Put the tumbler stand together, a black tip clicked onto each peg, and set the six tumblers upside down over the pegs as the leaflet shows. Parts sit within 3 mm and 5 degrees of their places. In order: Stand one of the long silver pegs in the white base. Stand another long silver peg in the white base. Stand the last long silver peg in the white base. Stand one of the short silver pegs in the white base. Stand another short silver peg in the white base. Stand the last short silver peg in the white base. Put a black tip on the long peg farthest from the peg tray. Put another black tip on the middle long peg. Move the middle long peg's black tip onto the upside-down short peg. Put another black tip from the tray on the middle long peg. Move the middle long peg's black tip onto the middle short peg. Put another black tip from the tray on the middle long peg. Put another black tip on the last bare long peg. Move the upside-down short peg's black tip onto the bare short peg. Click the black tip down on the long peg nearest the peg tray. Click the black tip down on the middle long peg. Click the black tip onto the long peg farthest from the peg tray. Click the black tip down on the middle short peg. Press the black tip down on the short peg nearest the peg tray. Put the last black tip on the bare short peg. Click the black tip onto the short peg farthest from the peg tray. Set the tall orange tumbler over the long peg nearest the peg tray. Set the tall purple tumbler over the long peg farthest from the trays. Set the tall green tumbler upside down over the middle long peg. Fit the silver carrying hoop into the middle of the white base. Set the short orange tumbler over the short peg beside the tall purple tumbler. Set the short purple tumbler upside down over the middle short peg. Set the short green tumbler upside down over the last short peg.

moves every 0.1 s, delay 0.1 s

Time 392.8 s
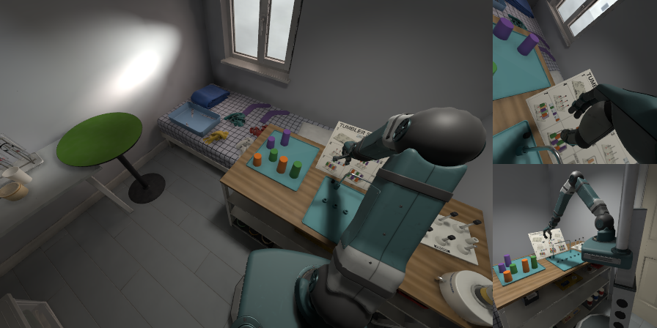C552 R618664383525597503522491597033t515523624i524570626m507571625e574549301

R500520500e500520500
R500520500e500520500
R500520500e500520500
R500519500e500520499
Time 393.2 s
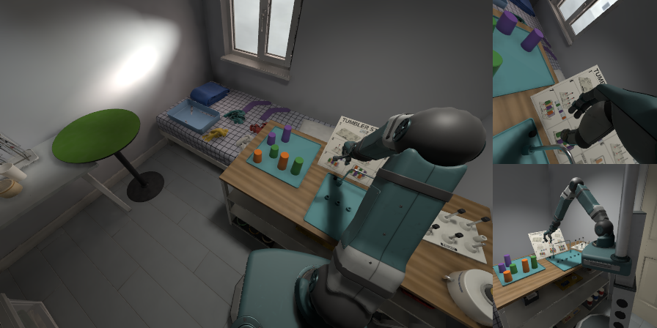C552 R618664383525597503522491597033t515523624i524570626m507571625e574550301

R500519500e500520499
R500521500e500521500
R500521500e500521500
R501520500e500521500
